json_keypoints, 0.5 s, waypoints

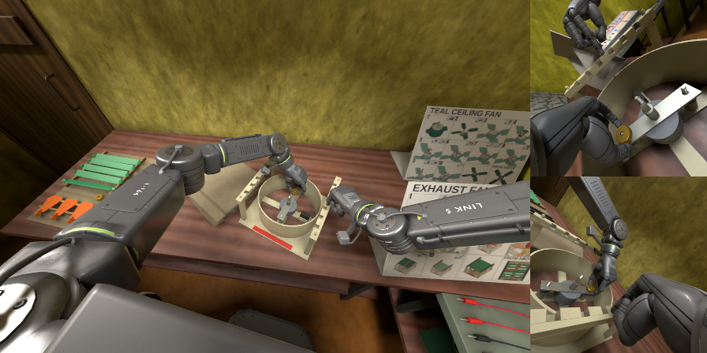R 465 -93 947, 30 18 -94, 82 45 35, 0, tips 18 37 68, 14 43 105, 5 37 63, -9 34 55, -19 32 50. L 559 12 860, 0 -3 -100, 20 98 -3, 16, tips 11 -21 103, 13 -61 105, 6 -37 53, -8 -34 48, -18 -34 44. Base. Head 14 49. Camera 127 18 1416, 64 16 -75, 24 -97 0
{"right": {"points": [429.3, -114.7, 1059.3, 457.3, -98.0, 943.3, 473.7, -88.9, 950.3], "thumb": [18.1, 37.2, 67.7], "index": [14.0, 43.0, 105.4], "middle": [5.3, 36.6, 62.8], "ring": [-8.6, 33.7, 55.3], "little": [-18.8, 32.4, 50.0]}, "left": {"points": [558.8, 15.5, 979.7, 562.3, 29.4, 859.2, 555.1, -5.3, 860.2], "thumb": [10.8, -21.1, 103.4], "index": [12.8, -61.3, 104.5], "middle": [5.5, -37.2, 53.4], "ring": [-8.0, -34.2, 48.0], "little": [-18.2, -34.5, 43.7]}, "base": [0.0, 0.0, 0.000], "head": [0.247, 0.850]}

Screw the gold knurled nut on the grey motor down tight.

{"right": {"points": [432.1, -113.6, 1051.3, 459.0, -97.8, 935.0, 475.5, -88.7, 941.8], "thumb": [18.2, 37.5, 68.5], "index": [13.0, 49.9, 106.3], "middle": [5.4, 36.7, 63.2], "ring": [-8.5, 33.6, 56.0], "little": [-19.1, 32.5, 50.6]}, "left": {"points": [552.4, 16.6, 982.0, 544.4, 28.6, 861.1, 568.2, -3.7, 863.0], "thumb": [12.6, -16.8, 104.4], "index": [12.8, -62.3, 105.5], "middle": [5.5, -36.2, 62.3], "ring": [-8.0, -34.1, 53.1], "little": [-17.3, -33.1, 48.7]}, "base": [0.1, 0.0, 0.000]}
